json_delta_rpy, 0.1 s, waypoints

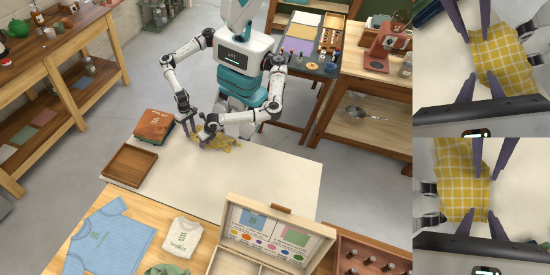R 505 -20 829, 4 26 -97, 99 -14 0, 40. L 520 93 829, -3 -26 -97, -99 13 0, 36. Base. Camera 1256 697 2018, -50 -40 -76, -62 78 0

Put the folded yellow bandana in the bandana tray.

{"right": {"position": {"x": 18.2, "y": -2.4, "z": 24.8}, "rotation": {"roll": 0.1, "pitch": 0.6, "yaw": 0.4}}, "left": {"position": {"x": 17.6, "y": -1.9, "z": 24.5}, "rotation": {"roll": 0.1, "pitch": 0.3, "yaw": 0.0}}, "base": {"forward": -0.4, "left": 0.1, "turn_left": 0.0}}
